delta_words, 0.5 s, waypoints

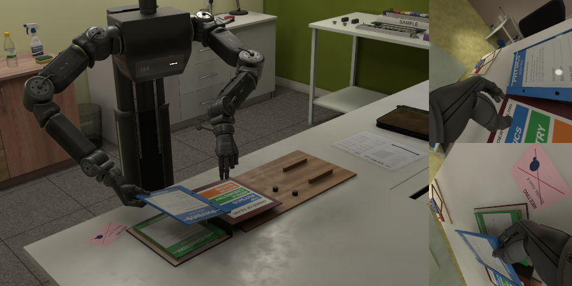R -229 813 1444, 96 -11 -27, 2 94 -33, 1, tips 13 33 104, 18 48 105, 2 46 104, -11 44 101, -23 44 92. L 3 773 1499, 1 100 -9, -11 9 99, 34, tips 12 -16 104, 20 -63 106, 5 -63 105, -8 -34 56, -18 -33 50. Base. Camera 920, -1 41 91, 100 3 0

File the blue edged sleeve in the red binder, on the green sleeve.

R right 2 up 2 away 2 tipaway 0 close 1t503541471i497477488m502485491r501497499l500500500 L right 2 up 1 away 2 tipaway 0 open 1t500500500m500500500r499500500l500500501 B504491497
